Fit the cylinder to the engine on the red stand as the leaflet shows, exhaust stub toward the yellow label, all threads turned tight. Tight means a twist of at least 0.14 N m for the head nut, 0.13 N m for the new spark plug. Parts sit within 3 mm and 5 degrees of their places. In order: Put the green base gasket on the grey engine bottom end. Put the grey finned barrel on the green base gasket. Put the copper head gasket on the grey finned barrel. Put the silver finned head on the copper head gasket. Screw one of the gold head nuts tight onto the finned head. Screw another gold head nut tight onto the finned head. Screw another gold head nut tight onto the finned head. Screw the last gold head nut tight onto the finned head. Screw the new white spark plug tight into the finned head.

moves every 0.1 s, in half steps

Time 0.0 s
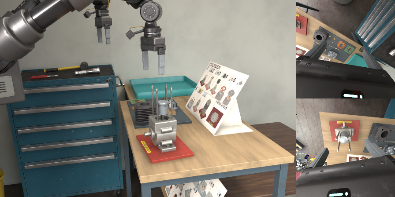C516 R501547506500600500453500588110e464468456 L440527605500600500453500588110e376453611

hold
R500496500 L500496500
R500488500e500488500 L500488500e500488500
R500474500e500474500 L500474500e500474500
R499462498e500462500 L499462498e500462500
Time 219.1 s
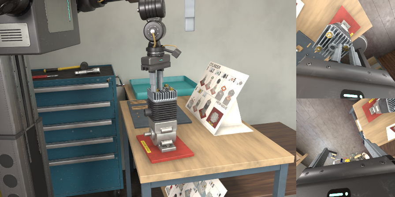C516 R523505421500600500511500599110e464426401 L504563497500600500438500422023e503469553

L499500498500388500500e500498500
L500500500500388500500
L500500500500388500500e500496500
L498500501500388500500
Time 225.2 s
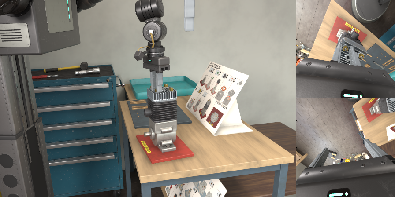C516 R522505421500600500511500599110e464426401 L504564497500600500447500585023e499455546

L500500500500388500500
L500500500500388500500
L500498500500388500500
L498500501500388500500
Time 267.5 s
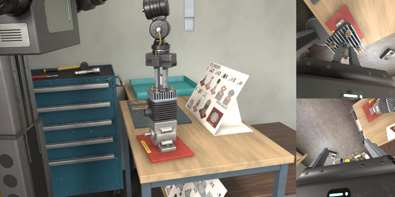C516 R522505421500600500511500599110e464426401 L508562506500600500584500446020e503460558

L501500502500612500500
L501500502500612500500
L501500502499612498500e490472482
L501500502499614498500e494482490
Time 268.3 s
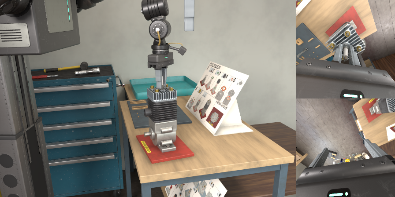C516 R522505421500600500511500599110e464426401 L508562506500600500442500418020e501454554

L503500500500612500500e500500500
L502500499500614500500e500500500
L502500499499612498500e500498500
L502500499499610498500e502504506
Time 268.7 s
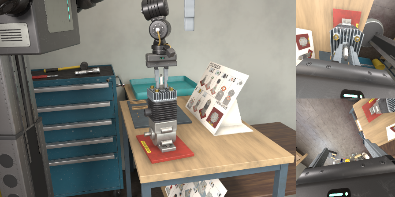C516 R522505421500600500511500599110e464426401 L508562506500600500400500495020e501454554

L502500499500612500500
L500500500500612500500e501502504
L500500500500612500500
L500500500500614500500
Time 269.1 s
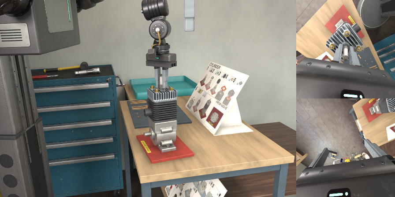C516 R523505421500600500511500599110e464426401 L509562506500600500427500569020e501454554

L500500500500606500500
L500500500500568500500
L500500500500526500500
hold
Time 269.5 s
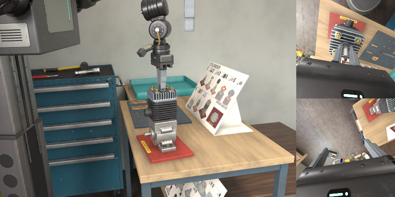C516 R522505421500600500511500599110e464426401 L509562506500600500469500595020e499451552

hold
L500500500500500500512
hold
hold
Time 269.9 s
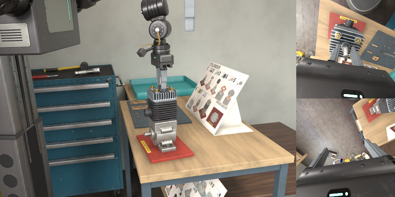C516 R523505421500600500511500599110e464426401 L509562506500600500470500595032e499451552

hold
L498500501500494500500
L498500501500458500500
L500500500500418500500
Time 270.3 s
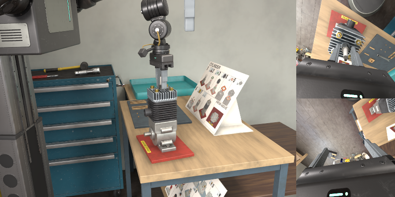C516 R523505421500600500511500599110e464426401 L509563506500600500452500588032e500452552

L500500500500398500500
L500500500500394500500
L500500500500394500500
L500498500500394500500
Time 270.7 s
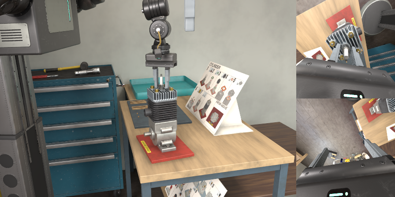C516 R523505421500600500511500599110e464426401 L509563506500600500405500530032e502457556

L498500501500394500500
L500500500500394500500
L500500500500394500500e505522509
L500500500500394500500
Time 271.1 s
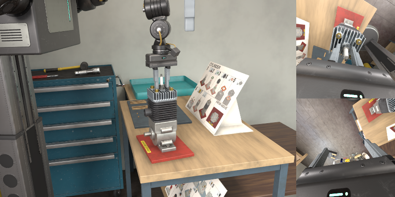C516 R523505421500600500511500599110e464426401 L509562506499600500410499456032e503462559

L500500500500396500500
L500500500500394500500
L498500501502394499500
L498500501502396499500e501518502
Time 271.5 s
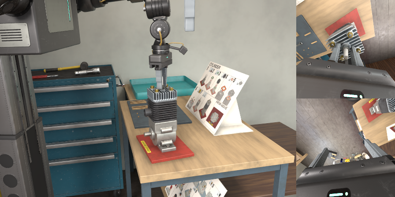C516 R523505421500600500511500599110e464426401 L509562506500600500465500406032e504467561

L500500500500394500500e500504500
L500500500500394500500e500498500
L500498500500394500500
L499500498500394500500e500498500
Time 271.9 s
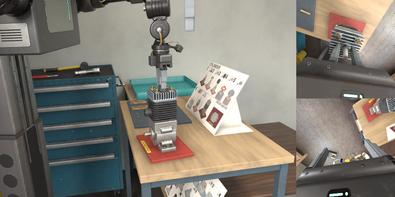C516 R523505421500600500511500599110e464426401 L509562506500600500540500408032e504469562

L500500500500394500500
L498500501500396500500e500502500
L498500501500394500500e500496500
L500500500500400500500
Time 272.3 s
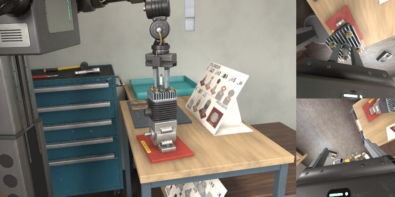C516 R523505421500600500511500599110e464426401 L509563506500600500592500460032e504468562

L500500500500436500500
L500500500500474500500
hold
hold
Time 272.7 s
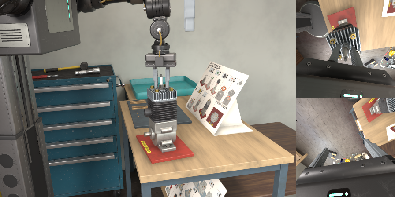C516 R523505421500600500511500599110e464426401 L509563506500600500598500479032e504470562

L500500500500500500485
hold
hold
hold
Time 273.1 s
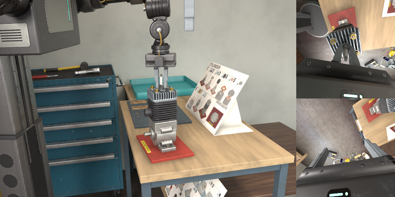C516 R522505421500600500511500599110e464426401 L508563506500600500598500479020e504470562

L500500500500508500500
L500500500500546500496
L500500500500586500500e498476494
L500500500500608500500
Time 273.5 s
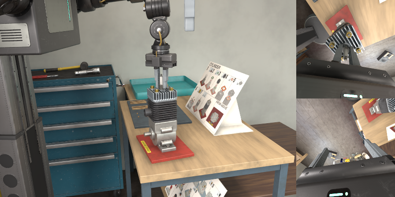C516 R523505421500600500511500599110e464426401 L509563506500600500587500451020e504468561

L500500500500612500500
L500500500500614500500
L500500500500614500500e494470487
L500500500500612500500
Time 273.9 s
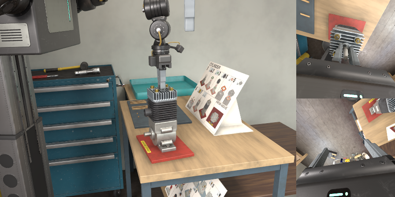C516 R523505421500600500511500599110e464426401 L509563506500600500514500401020e503462559

L500500500500612500500
L500500500500612500500
L500500500500612500500e491472484
L500500500500612500500
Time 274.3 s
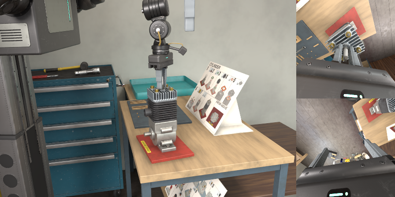C516 R523505421500600500511500599110e464426401 L509563506500600500439500421020e502457556

L501500502500614500500
L501500502500612500500e497492497
L501500502500612500500
L501500502500612500500e501502502
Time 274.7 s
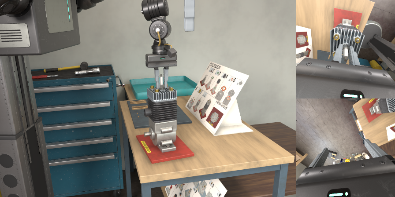C516 R522505421500600500511500599110e464426401 L508563506500600500400500490020e501454554

L501500502500606500500
L501500502500568500500
hold
L501500502500504500500
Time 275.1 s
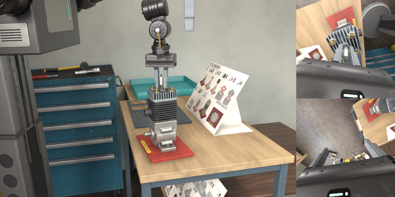C516 R522505421500600500511500599110e464426401 L508563506500600500405500530020e500453554

hold
hold
L501500502500524500500e505512509
L501500502500548500500
L501500502500558500500
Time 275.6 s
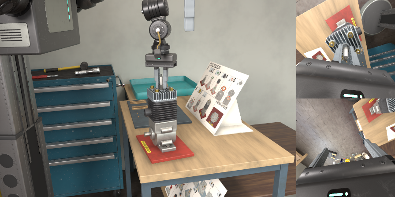C516 R523505421500600500512500599110e464426401 L508563506500600500411500545020e501454554

L501500502500560500500
L501500502500560500500e501502504
L501500502500560500500
L501500502500560500500
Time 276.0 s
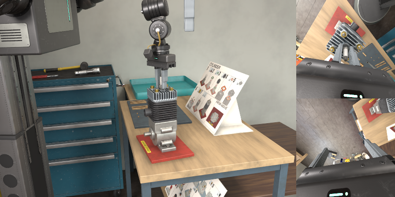C516 R522505421500600500511500599110e464426401 L508563506500600500437500578020e501454554

L501500502500560500500
L501500502500562500500
L501500502500558500500
L500500500500540500500
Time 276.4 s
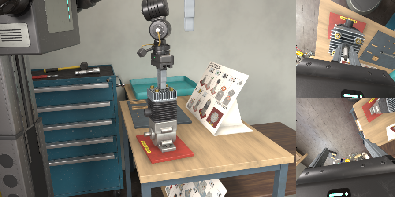C516 R523505421500600500511500599110e464426401 L509563506500600500474500596022e500452552

L498500501500518500500
hold
hold
L498500501500504500523
hold
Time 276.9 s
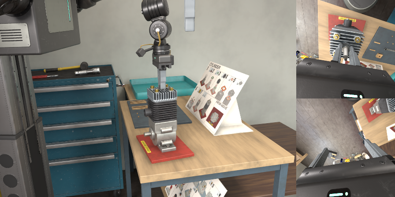C516 R523505421500600500511500599110e464426401 L509563506500600500480500598022e500451552

hold
hold
hold
hold
L500488500
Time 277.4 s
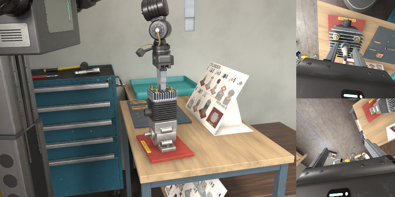C516 R523505421500600500511500599110e464426401 L509563506500600500481500598045e500451552

L500466500
L500442500
L500420500
L492412509500498500500
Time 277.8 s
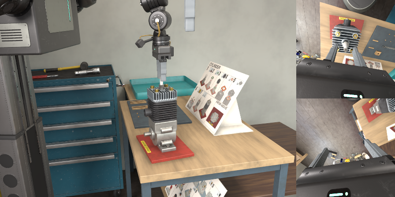C516 R523505421500600500511500599110e464426401 L509552506500600500481500598045e497443554

L482416529500494500500
L471438552500490500500
L459462575500486500500
L453482586501484502500
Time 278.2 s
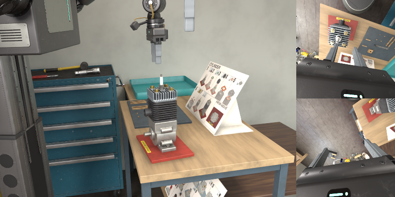C516 R522505421500600500511500599110e464426401 L503539516501600500475500597045e494432566

L454488585501484502500
L463492570501486502500
L471494552500490500500
L479496531500494500500
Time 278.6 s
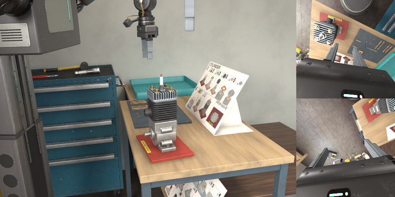C516 R523505422500600500511500599110e464426401 L495537531500600500466500594045e493429580

L491498514
L498500504501498502500
hold
L500500500
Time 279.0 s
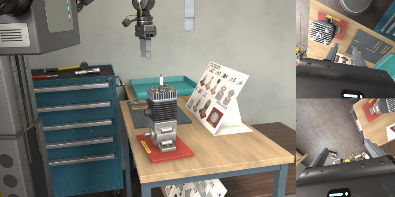C516 R523505421500600500511500599110e464426401 L494537532500600500464500593045e492429582

hold
hold
hold
hold
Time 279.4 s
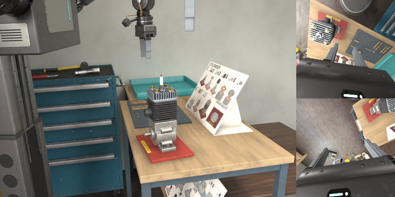C516 R523505421500600500511500599110e464426401 L494537532500600500464500593045e492428581

hold
hold
hold
